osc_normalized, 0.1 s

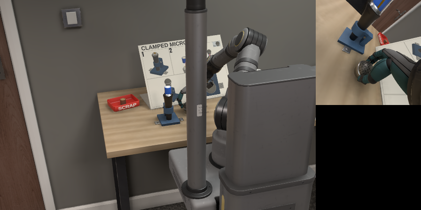R 519 13 34, 0 0 -100, 39 92 0, 44, tips 13 10 105, 18 67 105, 3 67 105. Base. Camera -868 413 706, 89 -17 -42, -21 -98 -5

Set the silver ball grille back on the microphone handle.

[0.000, 0.000, 0.072, 0.000, 0.000, 0.014, 0.28, 0.000, 0.000, 0.000, 0.000, 0.000, 0.000, 0.000, -0.010, -0.001, 0.000, 0.000, 0.000]
